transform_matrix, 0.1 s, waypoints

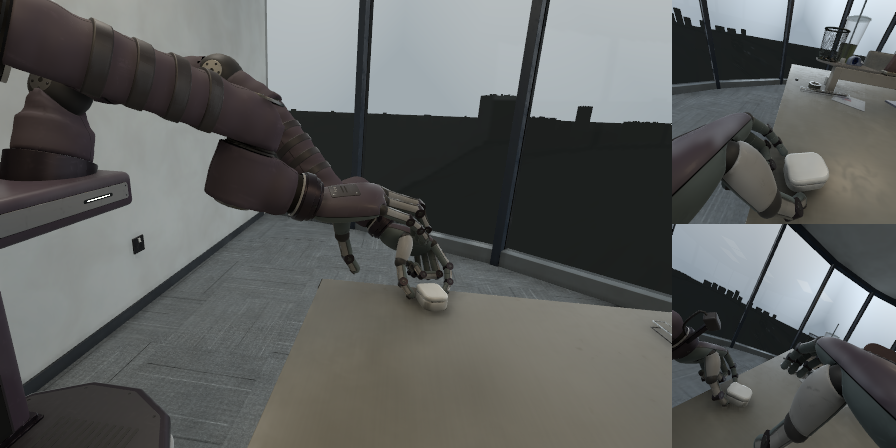R 779 -13 137, 45 36 -82, 82 19 53, 95, tips 15 -13 140, 21 97 141, 4 97 141, -12 98 136, -27 100 121. L 866 109 16, 28 -64 -72, -92 -40 0, 35, tips 15 -6 140, 15 -77 140, 6 -35 80, -9 -32 70, -22 -32 62. Camera 783 -581 343, -14 95 -29, 99 15 3
right matrix: -0.348 0.823 0.449 0.779 0.914 0.192 0.358 -0.013 0.208 0.535 -0.819 0.137; gripper: 0.095; thumb: 0.015 -0.013 0.140; index: 0.021 0.097 0.141; middle: 0.004 0.097 0.141; ring: -0.012 0.098 0.136; little: -0.027 0.100 0.121
left matrix: 0.283 -0.918 0.276 0.866 -0.662 -0.396 -0.636 0.109 0.694 -0.003 -0.720 0.016; gripper: 0.035; thumb: 0.015 -0.006 0.140; index: 0.015 -0.077 0.140; middle: 0.006 -0.035 0.080; ring: -0.009 -0.032 0.070; little: -0.022 -0.032 0.062

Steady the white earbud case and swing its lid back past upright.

right matrix: -0.348 0.823 0.449 0.779 0.914 0.192 0.357 -0.012 0.208 0.535 -0.819 0.137; gripper: 0.094; thumb: 0.015 -0.012 0.140; ring: -0.013 0.098 0.136
left matrix: 0.287 -0.918 0.274 0.867 -0.664 -0.397 -0.634 0.109 0.691 0.000 -0.723 0.011; gripper: 0.031; thumb: 0.015 -0.007 0.140; index: 0.015 -0.074 0.140; middle: 0.006 -0.035 0.078; ring: -0.009 -0.032 0.071
